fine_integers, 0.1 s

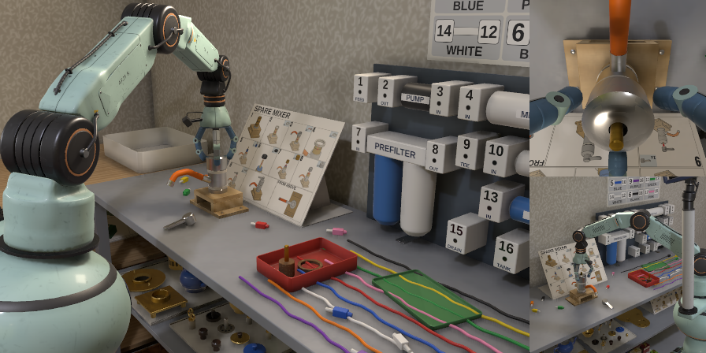R 546 319 152, 0 0 -100, 57 82 0, 68, tips 0 -42 146, 36 21 146, -36 21 146. Base. Camera -345 -907 547, 63 72 -29, 75 -66 -1
54595,31940,15250,9443,29959,3,6760,0,-4170,14634,3607,2100,14620,-3632,2101,14639,0,0,0

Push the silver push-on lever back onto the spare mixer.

54594,31940,18150,9443,29968,-11,6783,0,-4196,14638,3637,2127,14625,-3596,2066,14569,4,3,0
